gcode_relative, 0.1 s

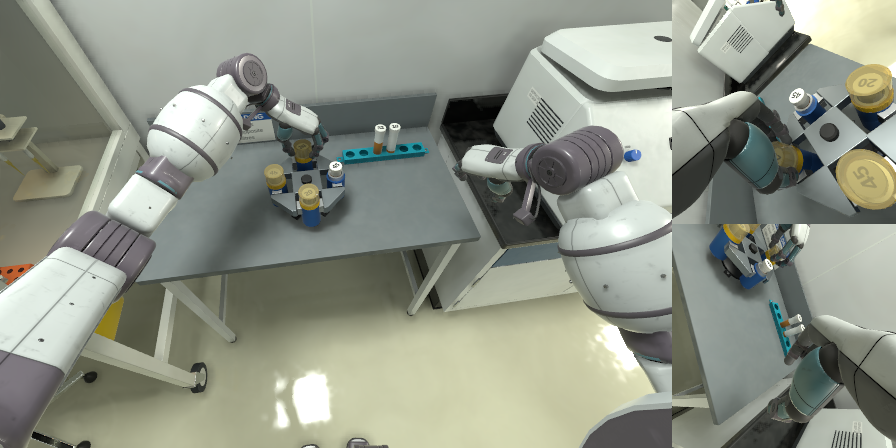R 592 -362 966, 27 -32 -91, 77 64 0, 42, tips 21 16 153, 21 100 155, 8 55 93. L 804 45 904, 15 2 -99, 0 100 2, 39, tips 23 -27 153, 34 -84 154, 8 -90 154. Base. Camera 143 -5 1499, 56 -4 -83, -6 -100 0

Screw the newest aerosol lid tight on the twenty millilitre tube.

T1 G91 G1 X0.0 Y0.0 Z0.0 A0.0 B0.0 C0.0 S41.9
T2 G91 G1 X-0.7 Y0.4 Z0.5 A0.0 B0.0 C0.0 S38.5
T2 M100 (thumb) 1.7 3.8 -0.1
T2 M100 (index) 0.2 -3.0 0.0
T2 M100 (middle) 0.1 -3.3 0.1
